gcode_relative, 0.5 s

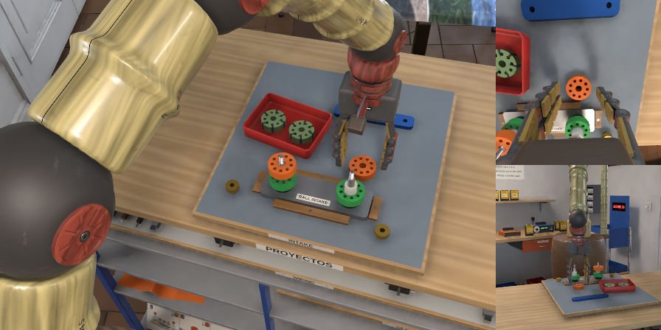R 654 -133 66, 0 0 -100, 11 -99 0, 65. Camera 9 -295 868, 53 34 -78, 44 -90 -9

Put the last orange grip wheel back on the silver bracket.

G91 G1 X1.9 Y-0.3 Z-22.3 A-0.1 B-0.4 C0.0 S41.1
